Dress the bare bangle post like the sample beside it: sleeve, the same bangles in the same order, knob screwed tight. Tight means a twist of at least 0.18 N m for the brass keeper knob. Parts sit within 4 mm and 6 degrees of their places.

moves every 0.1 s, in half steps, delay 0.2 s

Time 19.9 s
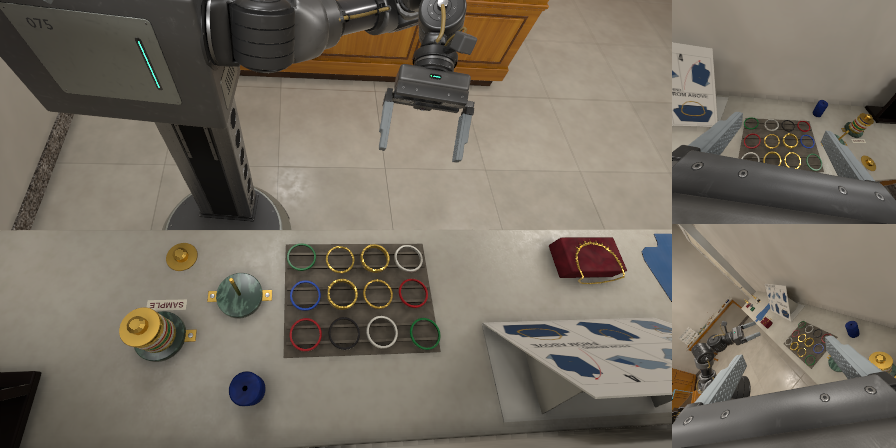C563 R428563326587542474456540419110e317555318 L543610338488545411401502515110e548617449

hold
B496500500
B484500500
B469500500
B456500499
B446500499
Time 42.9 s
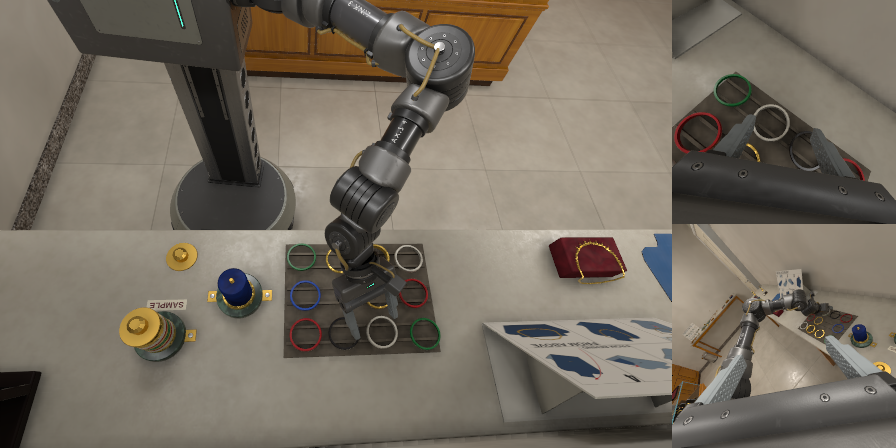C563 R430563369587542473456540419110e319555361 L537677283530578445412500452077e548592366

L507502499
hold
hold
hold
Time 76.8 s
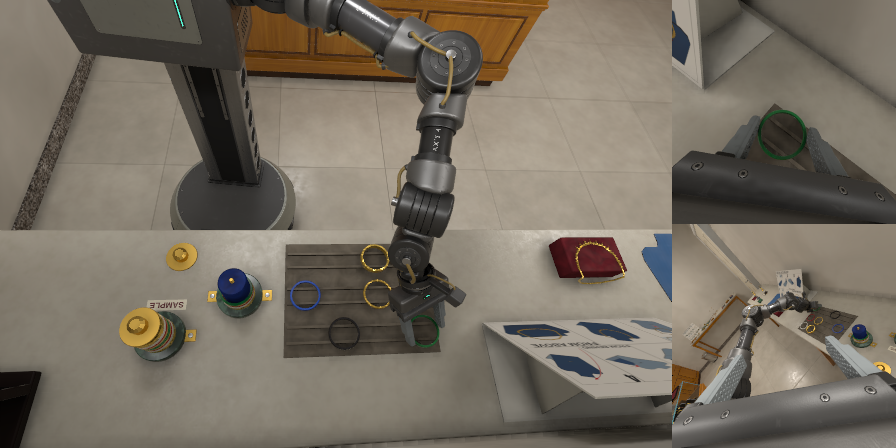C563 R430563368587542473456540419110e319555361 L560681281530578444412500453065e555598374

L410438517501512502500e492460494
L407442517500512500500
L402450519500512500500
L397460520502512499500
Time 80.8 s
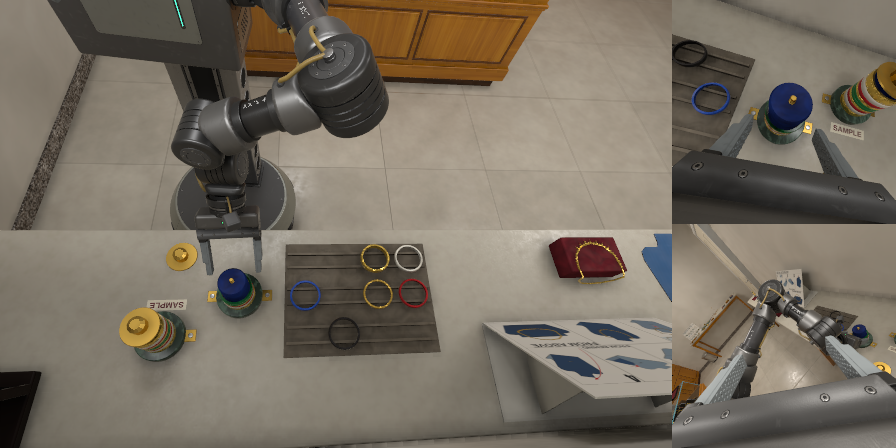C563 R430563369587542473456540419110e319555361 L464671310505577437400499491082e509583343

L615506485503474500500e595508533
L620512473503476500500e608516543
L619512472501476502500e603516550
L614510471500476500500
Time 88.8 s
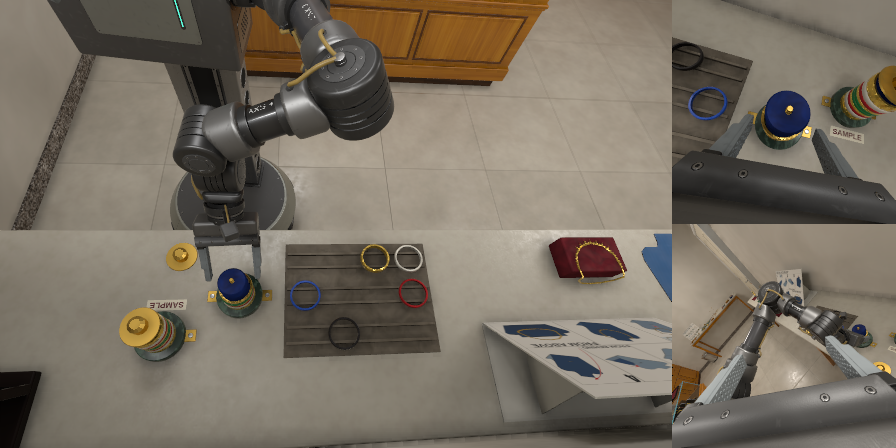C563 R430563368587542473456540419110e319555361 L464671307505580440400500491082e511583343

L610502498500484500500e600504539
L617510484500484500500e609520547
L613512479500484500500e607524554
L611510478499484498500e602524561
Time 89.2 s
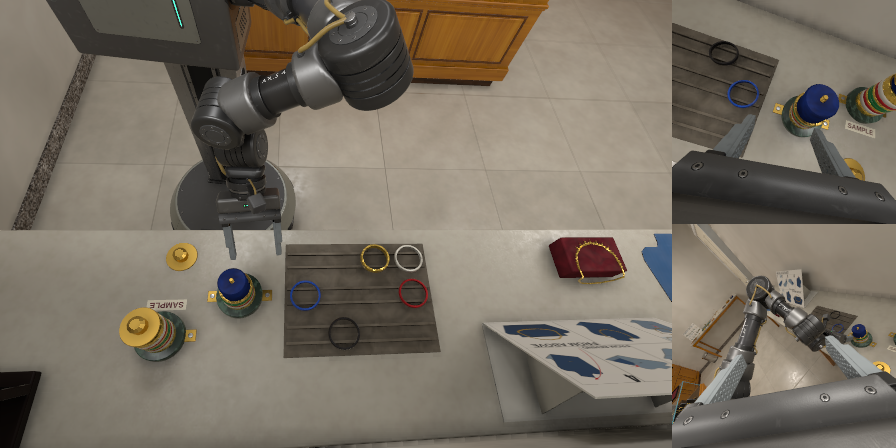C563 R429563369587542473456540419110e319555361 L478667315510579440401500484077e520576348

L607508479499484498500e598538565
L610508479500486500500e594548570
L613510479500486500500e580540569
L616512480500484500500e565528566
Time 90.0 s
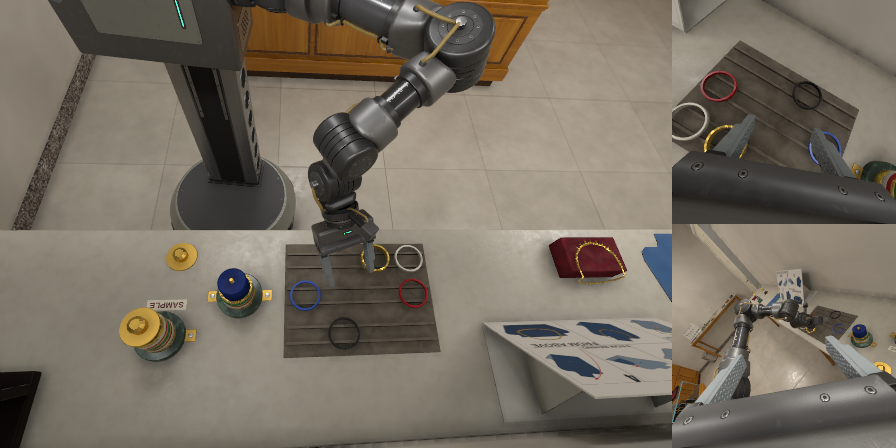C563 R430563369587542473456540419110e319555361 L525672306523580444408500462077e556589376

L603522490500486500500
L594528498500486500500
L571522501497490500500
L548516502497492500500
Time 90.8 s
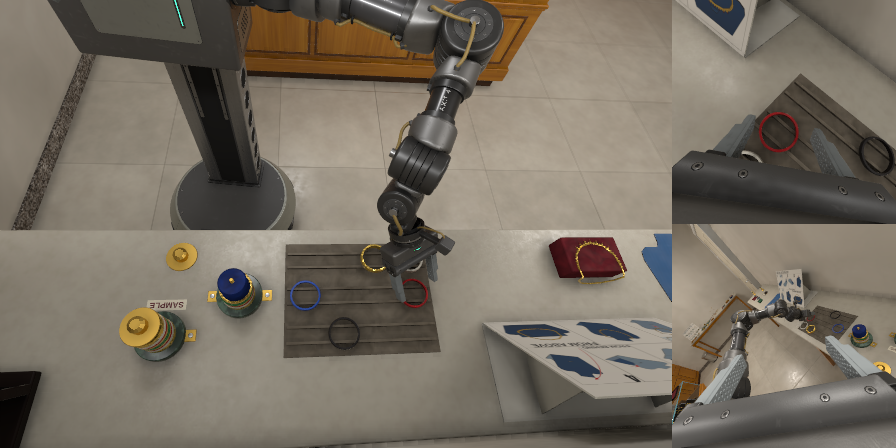C563 R430563369587542473456540419110e319555361 L560679304532579447415499447077e565596389

hold
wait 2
L502518496
L505536493
L503540495502500499500
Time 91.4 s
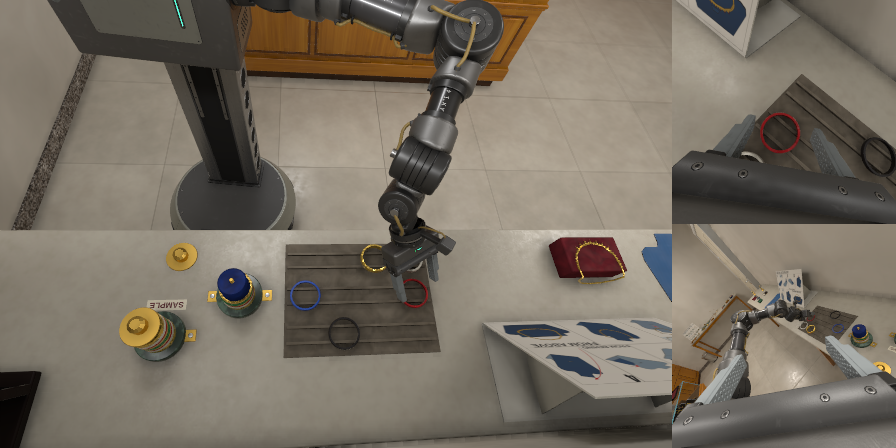C563 R430563369587542473456540419110e319555361 L560680304532579447415499447077e565596389

L500532497
L500520500500500500500
L501512502
hold
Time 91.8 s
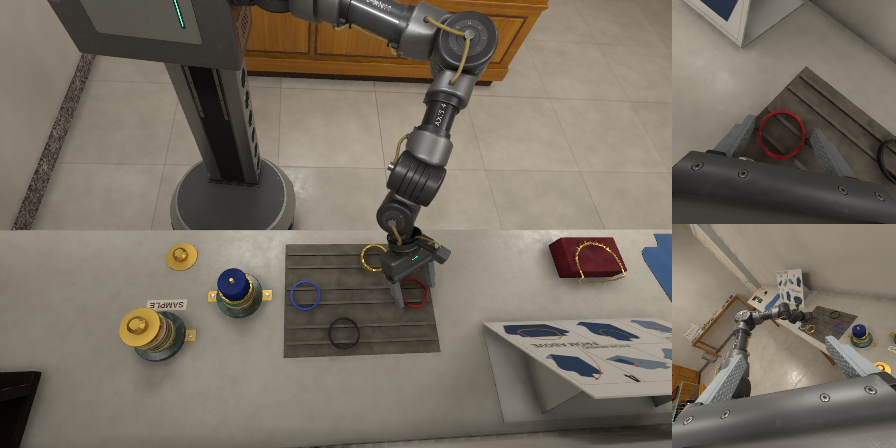C563 R430563368587542473456540419110e319555361 L560687303533579448415500447077e563599386

hold
hold
L500504500502500499485
hold
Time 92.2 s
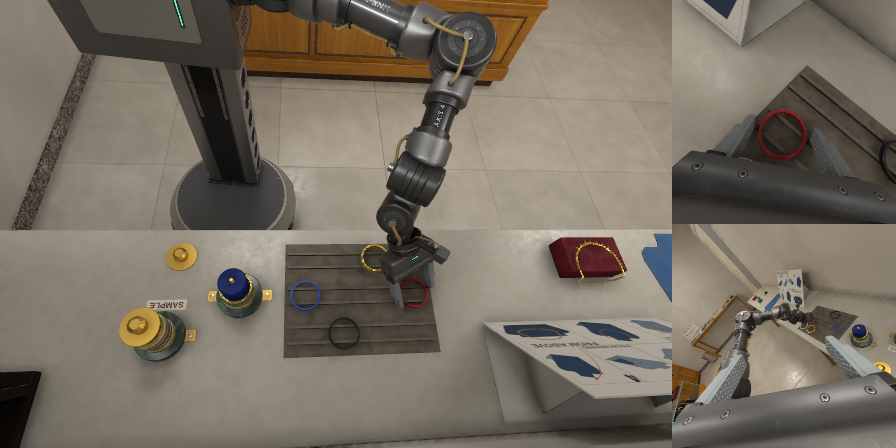C563 R430563369587542473456540419110e319555361 L561688303533578447415500447077e563599386

hold
hold
hold
hold
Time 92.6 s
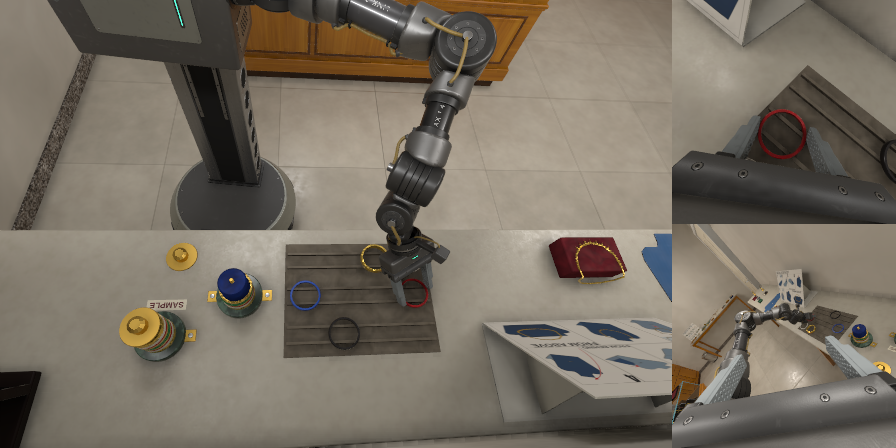C563 R430563369587542473456539419110e319555361 L561688303533578448415500447065e563599386

L494492499
L487472500501502502500
L466448497500506500500
L439434498500510500500
L418428498500514500500
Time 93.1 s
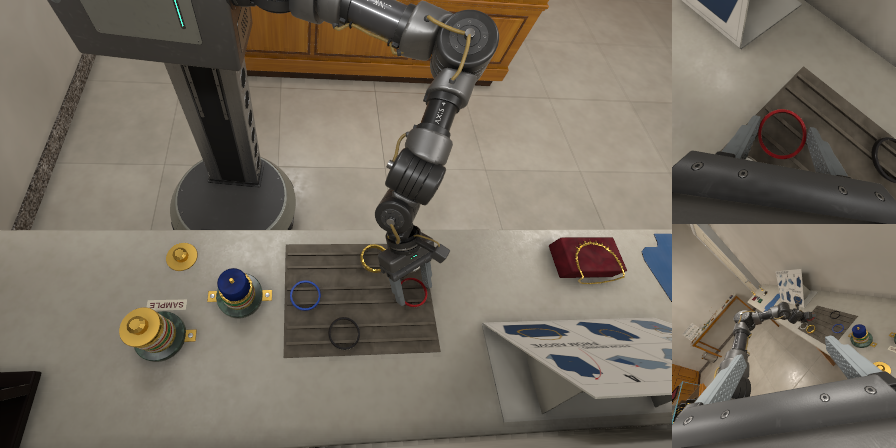C563 R430563368587542473456540419110e319555361 L559684303532579448415500448065e563598387

L411428499500514500500
L405432495500514500500
L401438496500514500500
L397450497500516500500e462460451
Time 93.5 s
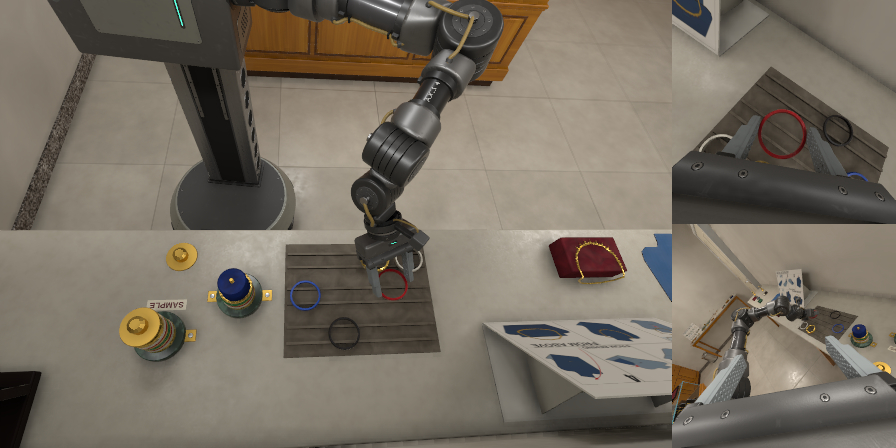C563 R430563369587542473456540419110e319555361 L542669302527579444410500456065e562593385

L391460497500516500500
L388474496502516499500
L384486497502516499500
L384498497501516502500
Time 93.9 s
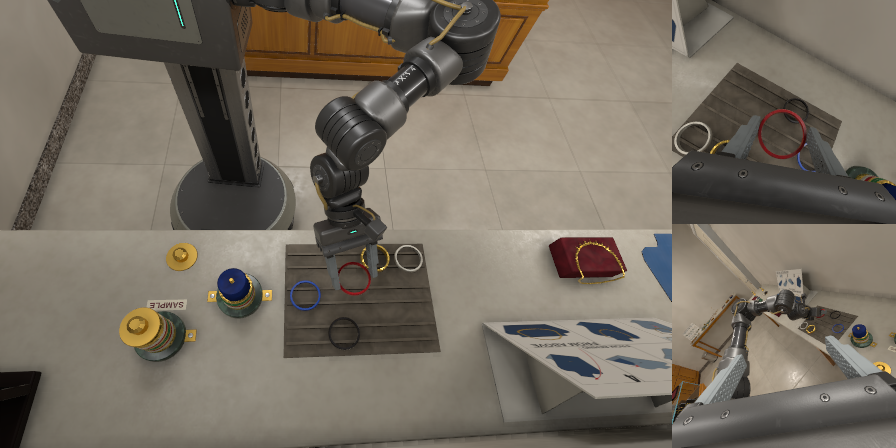C563 R430563369587542473456540419110e319555361 L520660301521578441406500466065e555585375

L384504497501514502500e425482435
L385504499500514500500e419482437
L382502499500516500500e415484441
L384504497500516500500e410478447
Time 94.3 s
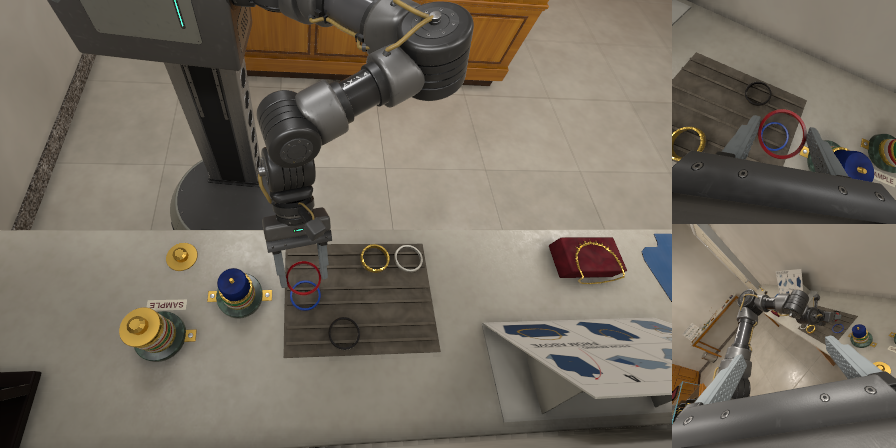C563 R430563369587542473456540419110e319555361 L496659300514579440403500477065e541581361

L388504496500514500500e404472453
L408502498500510500500e418480464
L435502499500508500500e444494476
L463502502500506500500e471502487
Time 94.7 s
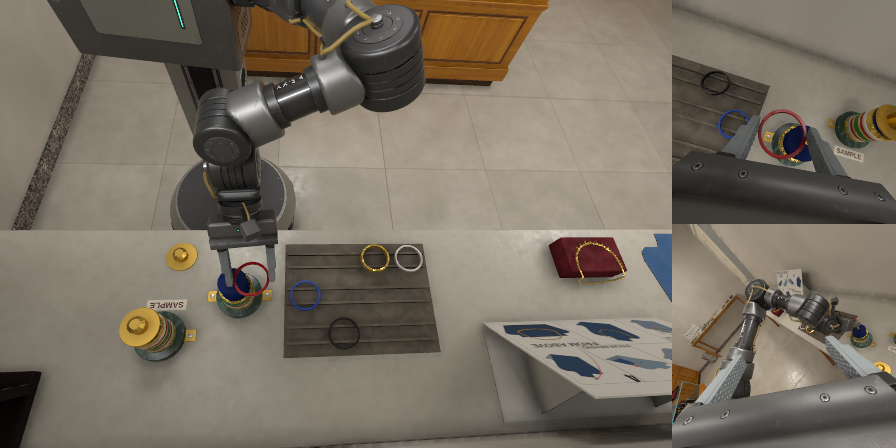C563 R430563369587542473456540419110e319555361 L472660299508579439401500487065e522577349

L486500501e489500496
L494500499e497496500
hold
hold
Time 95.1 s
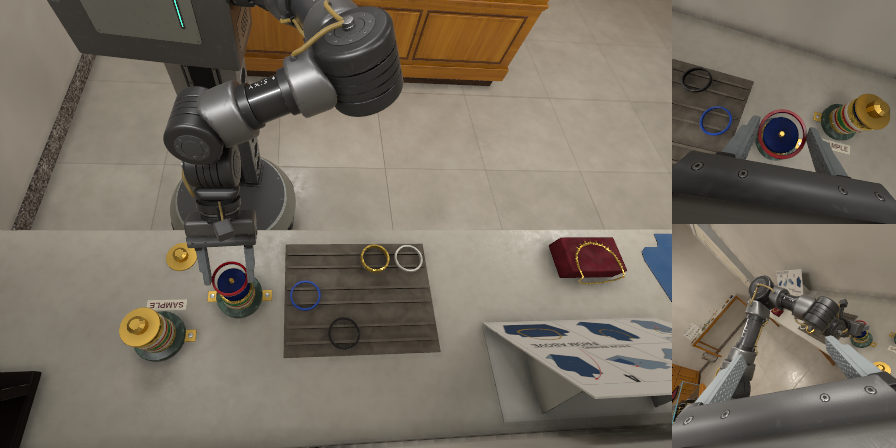C563 R430563369587542473456540419110e319555361 L465660299506579439400500491065e514576346

hold
hold
hold
L501506502
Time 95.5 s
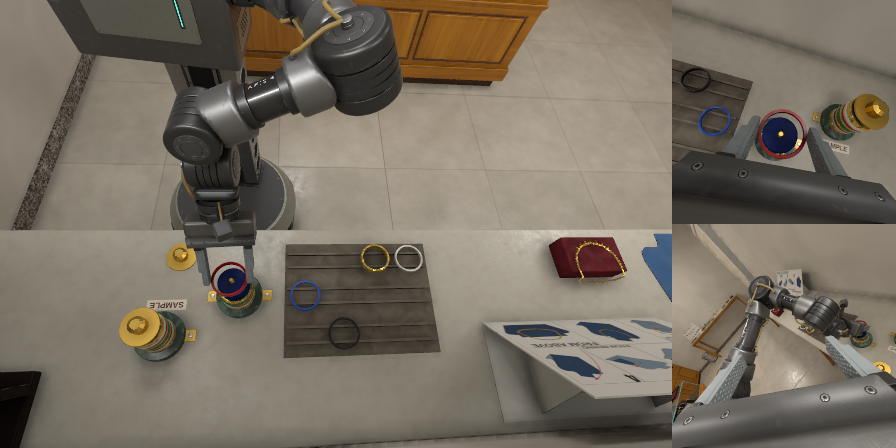C563 R430563369587542473456540419110e319555361 L465660299506579439400500491065e513576346

L501514502
L501526502
L501536502
L500546500
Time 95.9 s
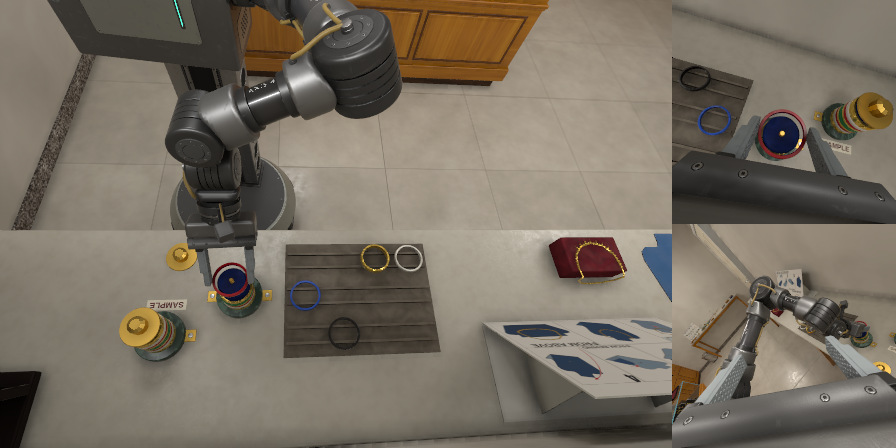C563 R430563369587542473456540419110e319555361 L465662299506579439400500491065e513577346

L500552500
L500540500
L498522501500500500517
L498506501
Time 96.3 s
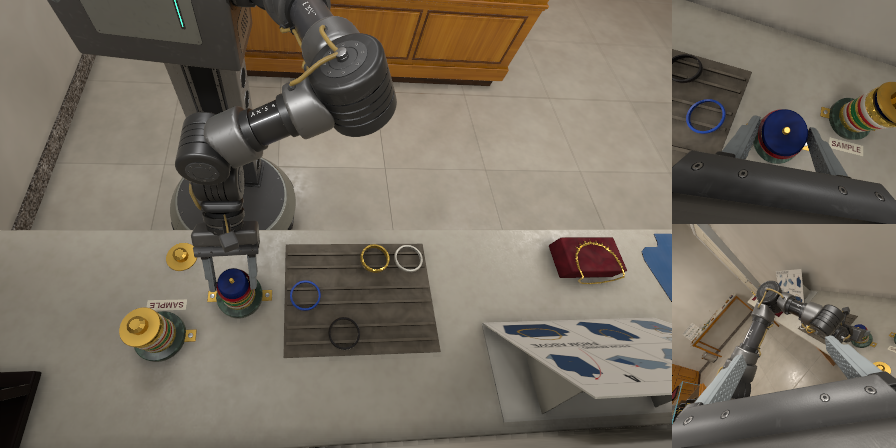C563 R430563369587542473456540419110e319555361 L465672299506579439400500490065e513584344

L500502503
hold
hold
hold
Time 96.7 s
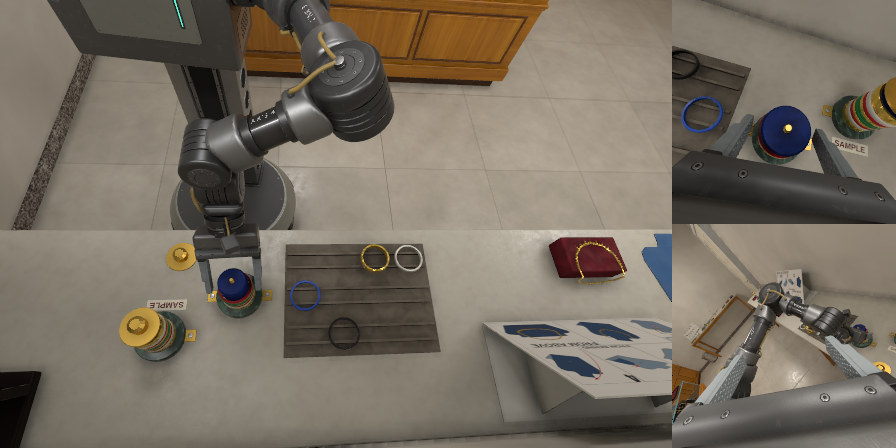C563 R430563369587542473456540419110e319555361 L465674299506579439400500490082e513586343

L498490520
L498478541500500500495
L503468563e487458503
L519464573500498500500e481436508
L554478556500490500500e513450515
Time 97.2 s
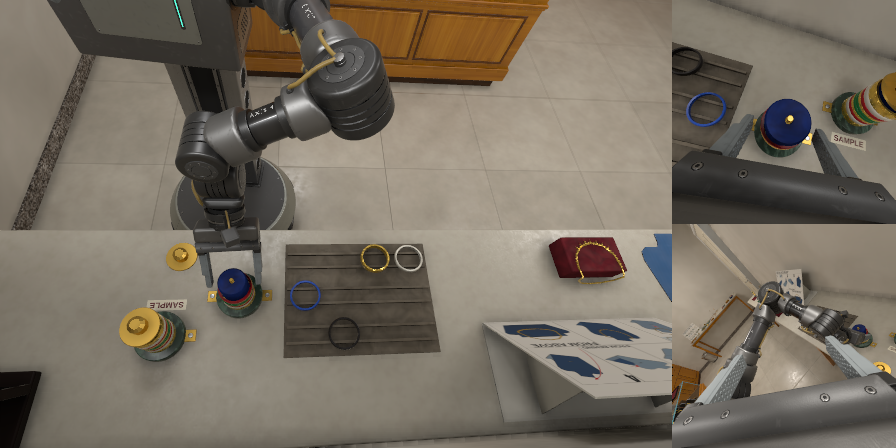C563 R430563368587542473456540419110e319555361 L465672304506579439400500490082e512584343

L590496530501484502500e557478528
L610508513503482500500e587504537
L613510508503482500500e597514545
L609510506501482502500e597520552
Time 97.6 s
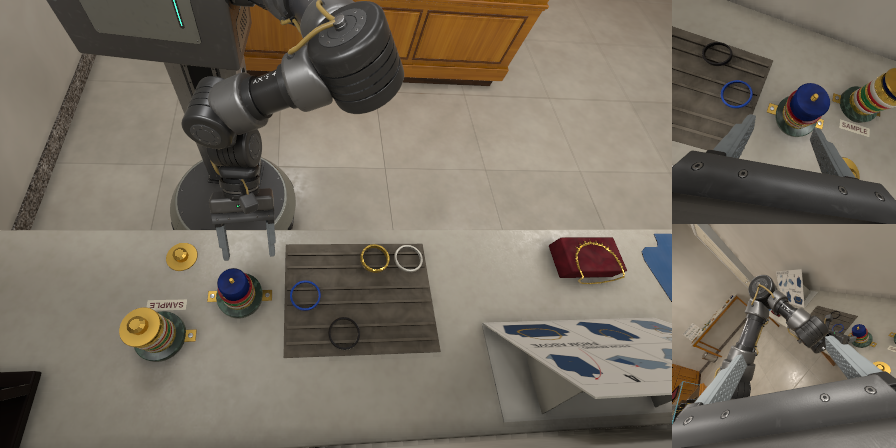C563 R429563369587542473456540419110e319555361 L474667315509579439401499485077e515575347

L606510506500482500500e601530559
L607508507502482499500
L610510508502482499500
L609510506500482500500
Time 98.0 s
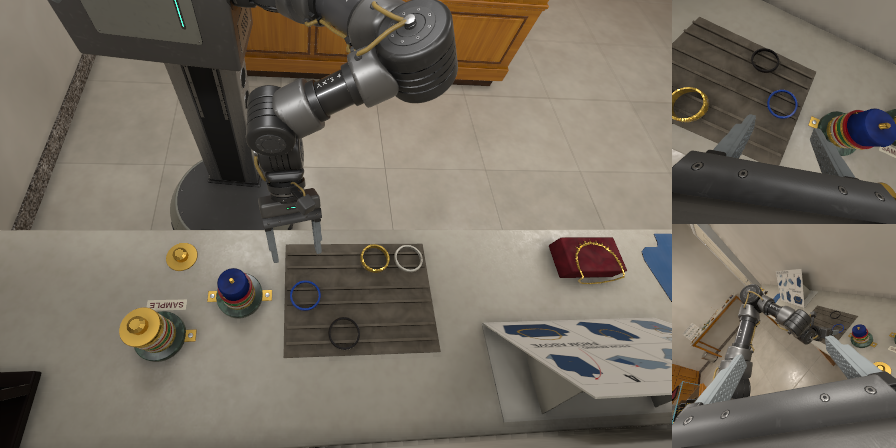C563 R430563369587542473456540419110e319555361 L497669317516579442404499472077e537579358

L609510506500482500500
L607508507500484500500
L604508507500484500500e563540586
L606512509500482500500e552542579
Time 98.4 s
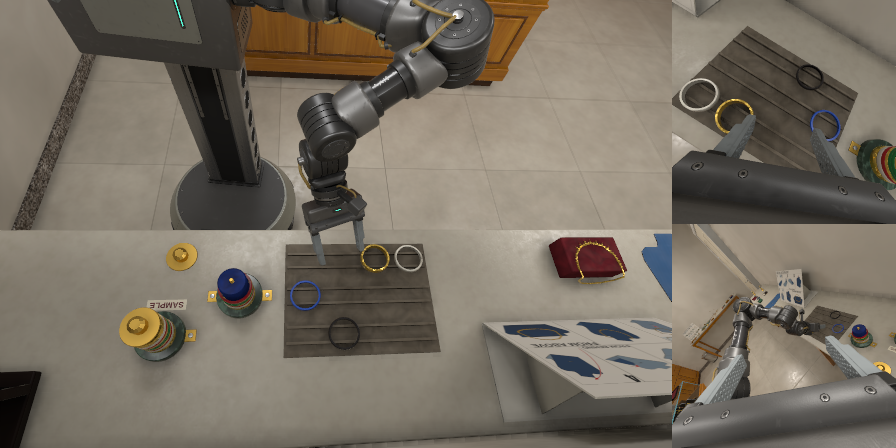C563 R430563369587542473456540419110e319555361 L521672318524580445409500460077e555586375

L607516510500482500500
L600520514500484500500
L588526518501486502500
L565522516500488500500
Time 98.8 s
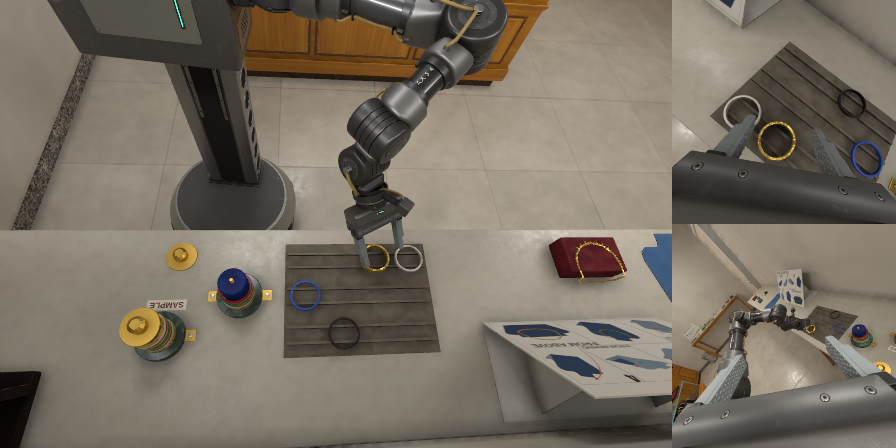C563 R430563369587542473456540419110e319555361 L543674320530580449414500449077e566593392

L541516512500492500500
L519508505
L508502501500498500500
L503500500
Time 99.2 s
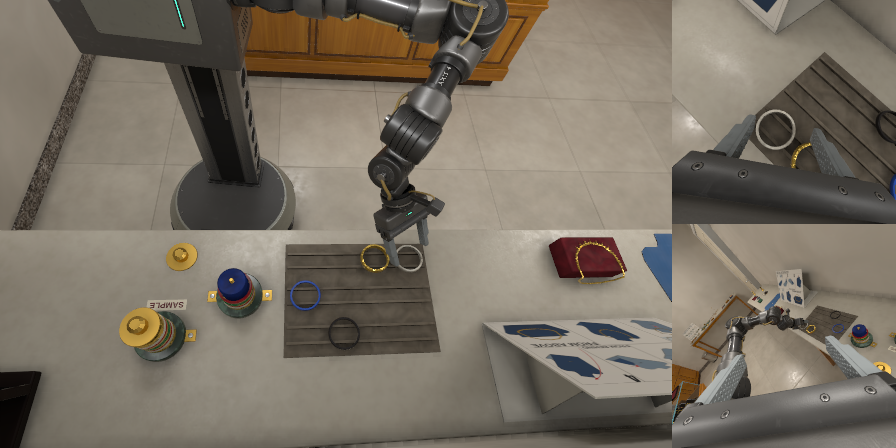C563 R430563369587542473456540419110e319555361 L558679324534581452419499442077e570597402

hold
hold
hold
L502518499
L505534496
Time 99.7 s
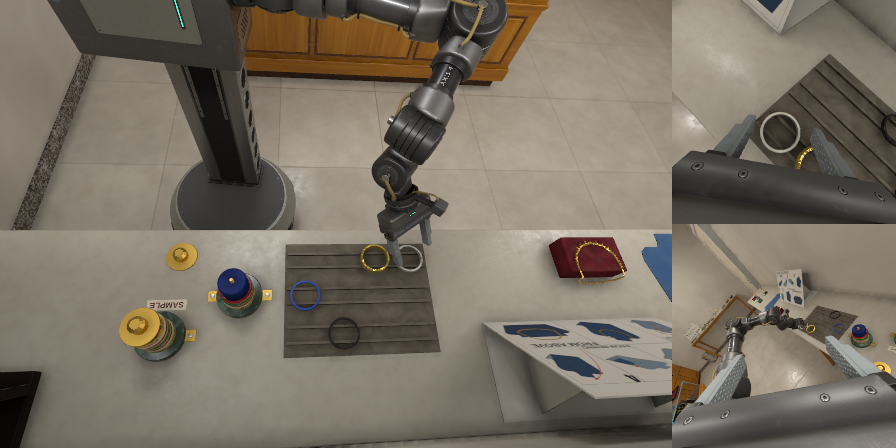C563 R430563369587542473456540419110e319555361 L559679324535581452419499441077e570598402

L506538495
L503532497
L500524500
L500512500
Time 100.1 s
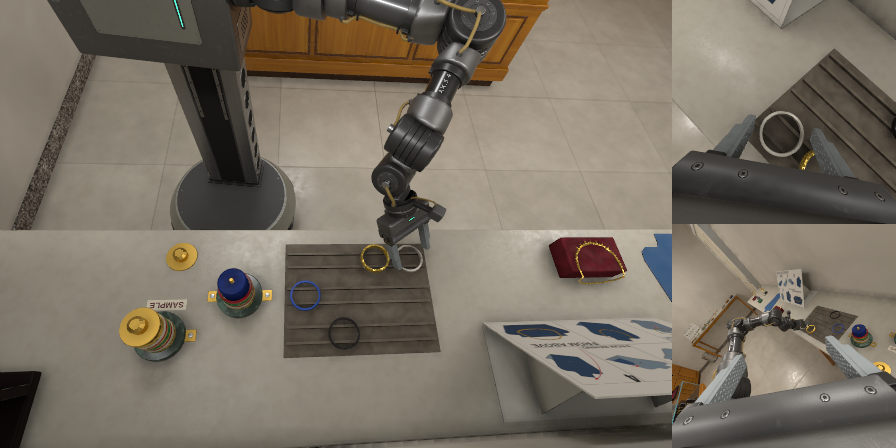C563 R430563369587542473456540419110e319555361 L560685323535581452419500441077e570599401

L500504500
hold
hold
L498500501500500500485
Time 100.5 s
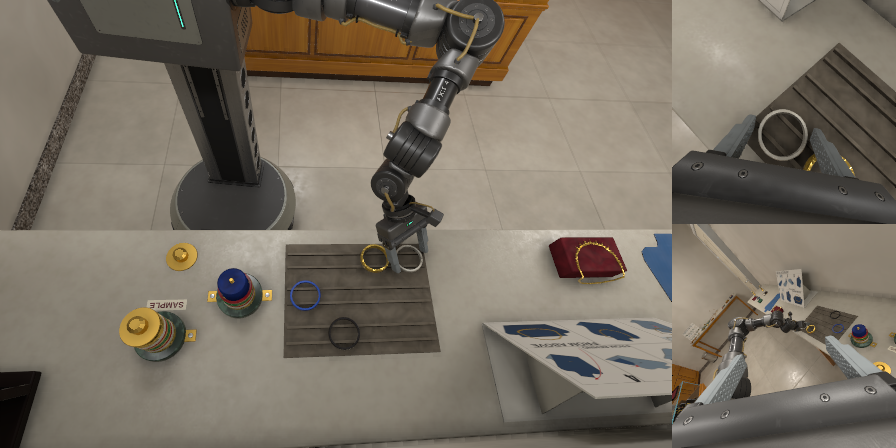C563 R430563369587542473456540419110e319555361 L560688323535581452419500441077e569600400

hold
hold
hold
hold
hold
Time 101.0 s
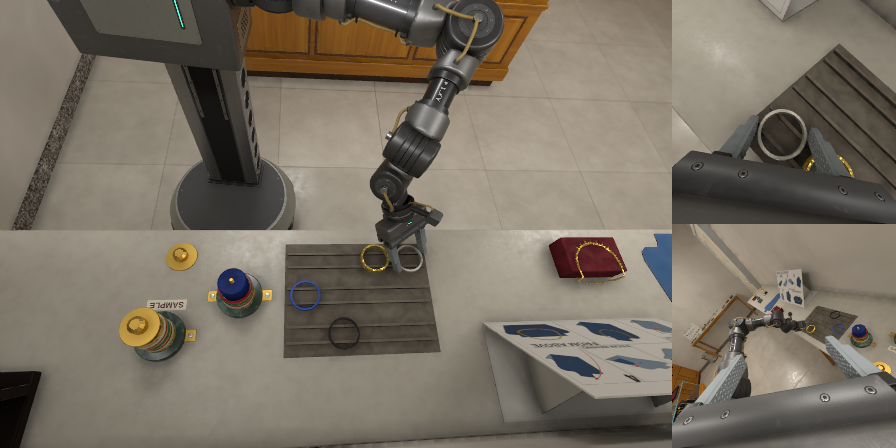C563 R430563369587542473456540419110e319555361 L560688323536580453420500440064e569600400

L500498500
L493480498500502500500
L481458495500504500500
L451440488500508500500
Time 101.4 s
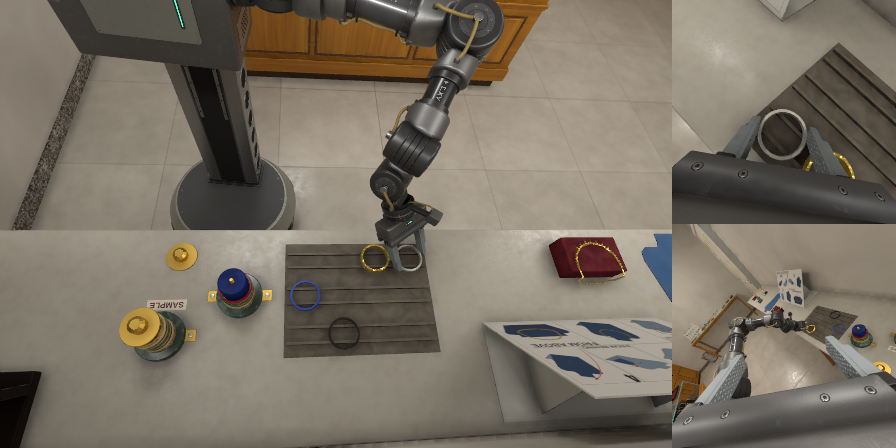C563 R430563369587542473456540419110e319555361 L560688323535581452419500441064e569600400

L425432482500514500500
L411428477502516499500
L410430476502516499500
L404434475500518500500
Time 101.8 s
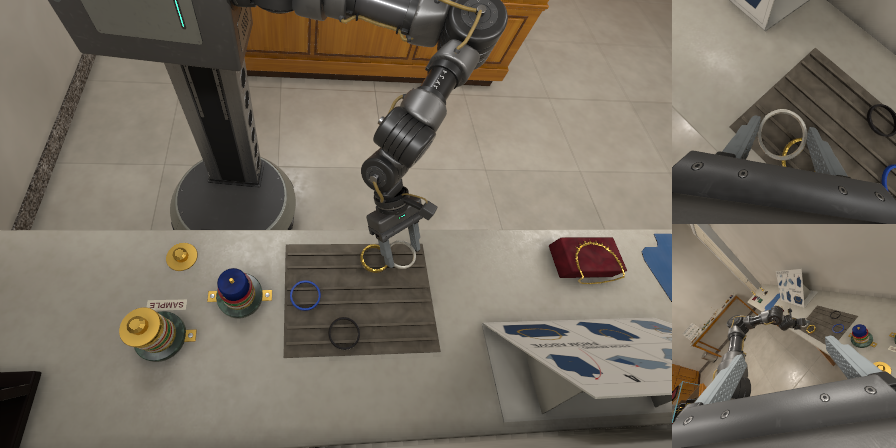C563 R430563369587542473456539419110e319555361 L550677321532581450416499446064e568597397

L402442475500518500500
L393454474500518500500e448452424
L387468474500518500500e437444420
L385482473500518500500e429452421
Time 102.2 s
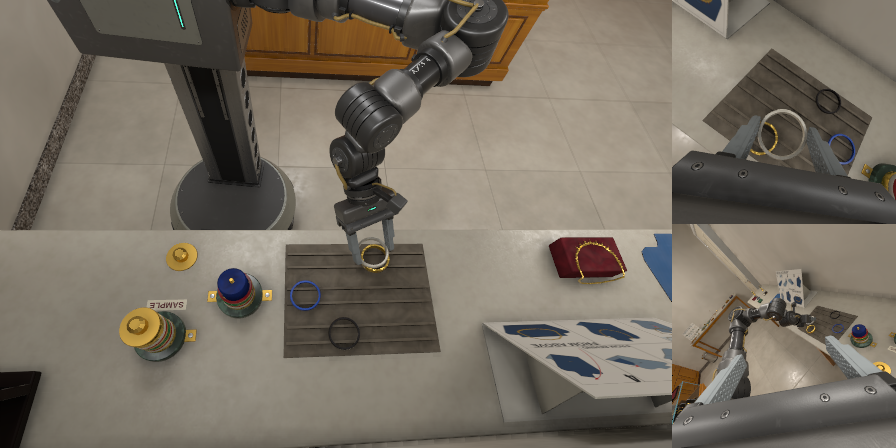C563 R430563369587542473456540419110e319555361 L531663316525581447410500457064e562589385

L385492473500518500500e417452421
L387500474500518500500e413460426
L386502472500518500500
L387504474500516500500
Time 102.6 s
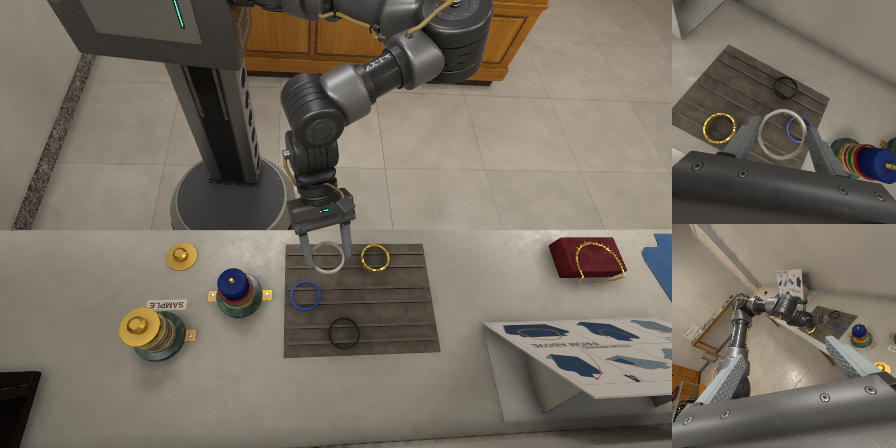C563 R430563369587542473456540419110e319555361 L507659310518581444405500469064e547579367

L385504473500516500500
L389504475501516502500
L396504477501516502500e423498460
L421502483500512500500e440496472
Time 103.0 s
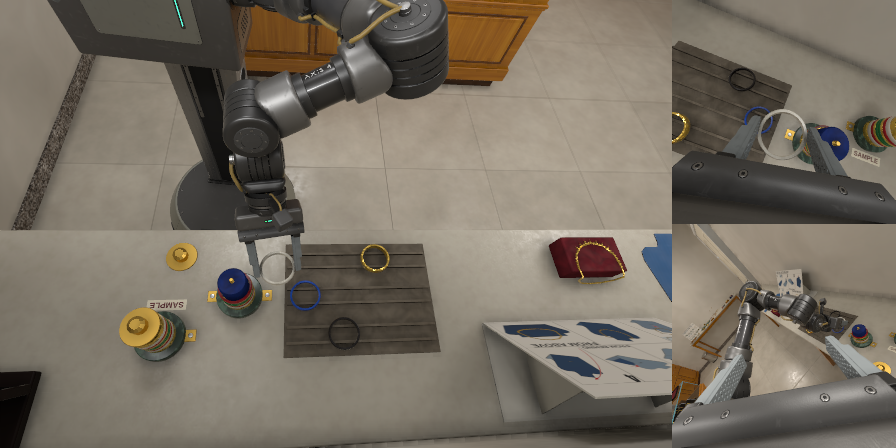C563 R430563369587542473456540419110e319555361 L483659304512580442402500481064e528575353

L450502490500508500500e460498483
L473500496498506501500
L490500498
hold
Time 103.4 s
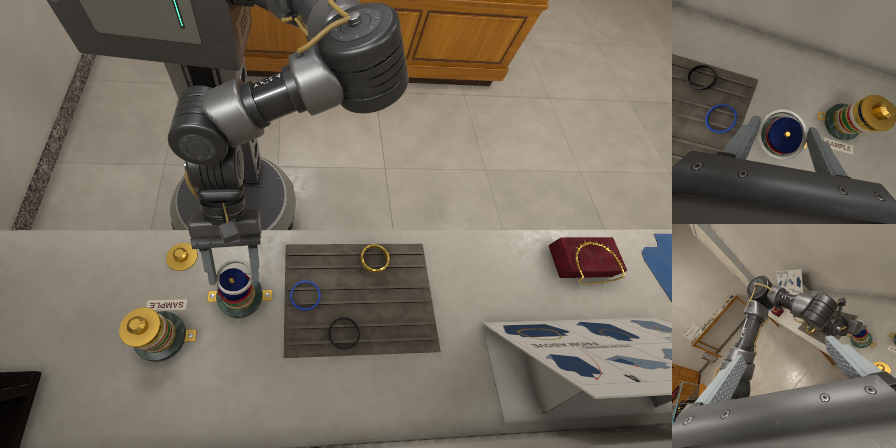C563 R429563369587542473456540419110e319555361 L466660300507581442401500489064e515575346

L500500500
hold
hold
L500506500
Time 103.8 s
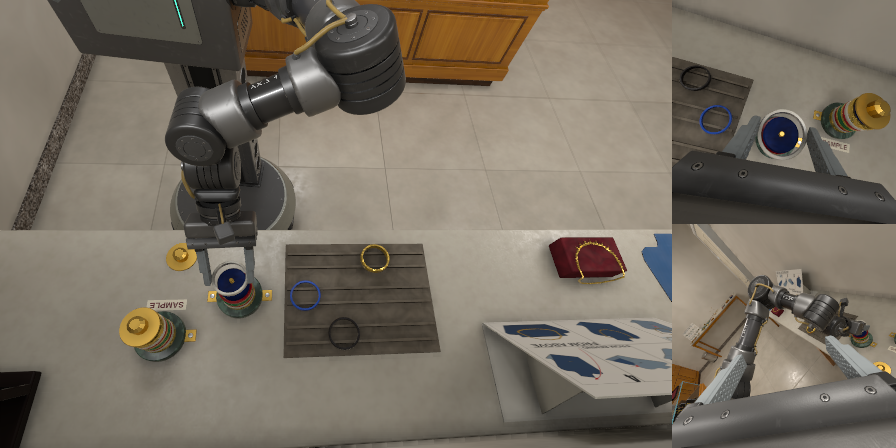C563 R430563369587542473456540419110e319555361 L465660299505580441400500491064e514575346

L502514499
L502526499
L502534499
L500540500
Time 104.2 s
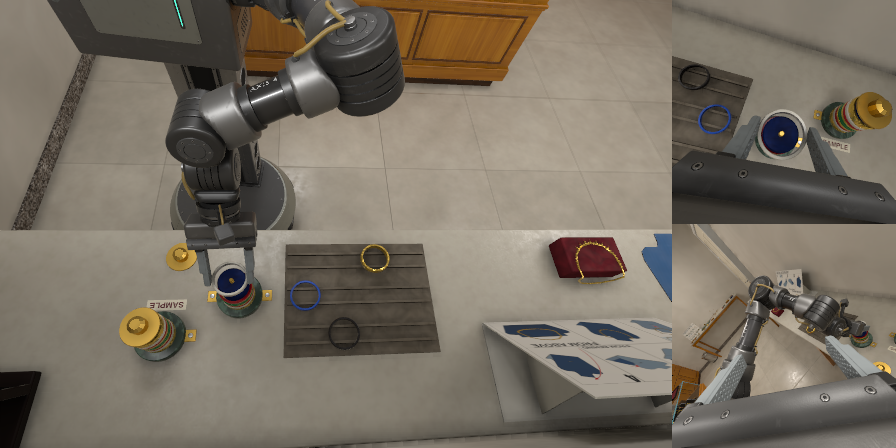C563 R430563369587542473456540419110e319555361 L465662299505580441400500491064e514576346

L500540500
L500530503
L500518500500500500518
hold
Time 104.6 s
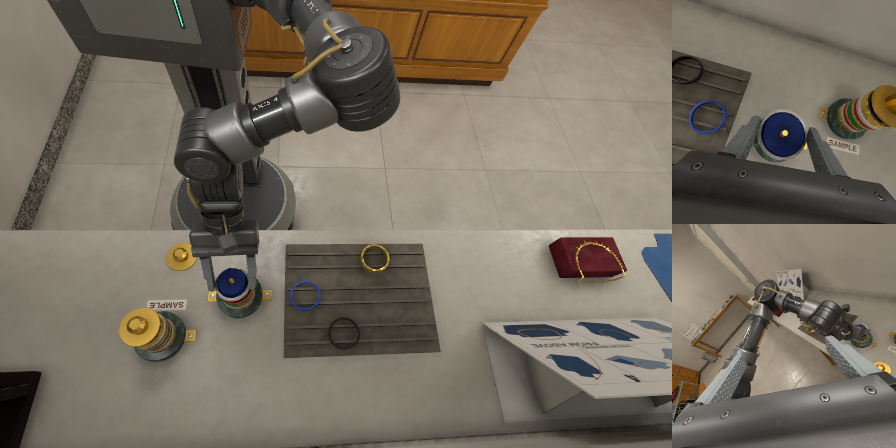C563 R430563369587542473456540419110e319555361 L465669299505581441400500491064e514582344

L500502500
hold
hold
hold
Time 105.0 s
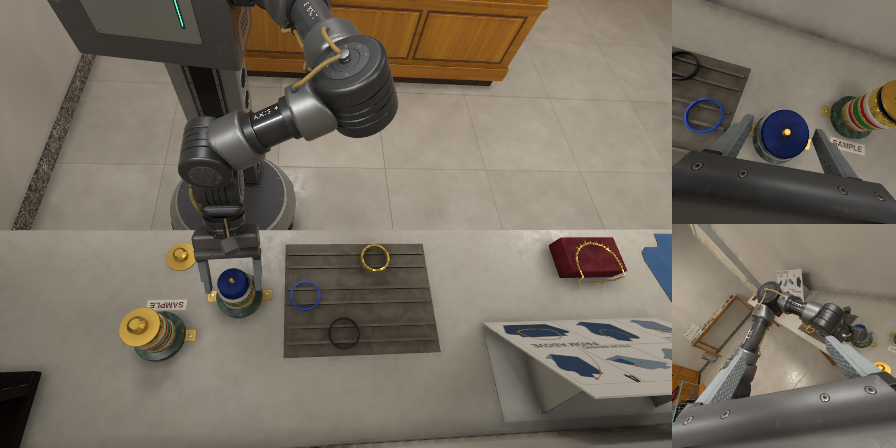C563 R430563369587542473456540419110e319555361 L465672299505581441400500491082e514584344

L499488521
L499478545500500500495
L505468566500498500500e488456505
L523468575500496500500e485438510
L558482558502490499500e518452519
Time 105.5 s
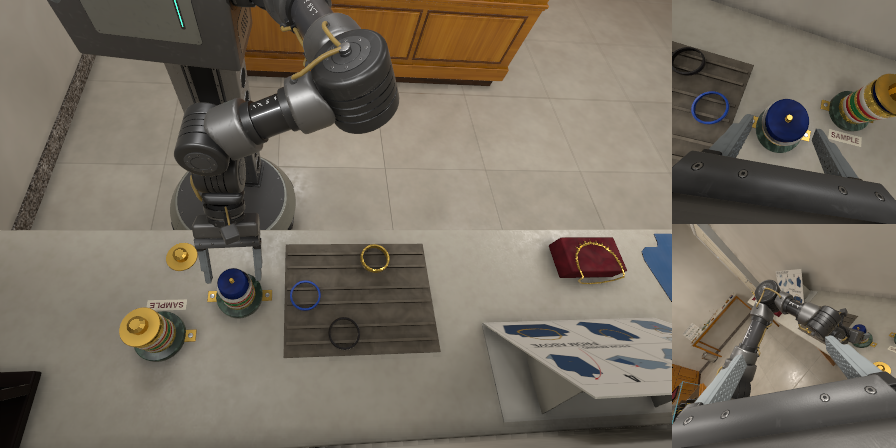C563 R430563368587542473456540419110e319555361 L465669305505581441400500491082e513582344

L592502533502486499500e561486530
L612514513503482500500
L616518508503482500500
L613516508500482500500
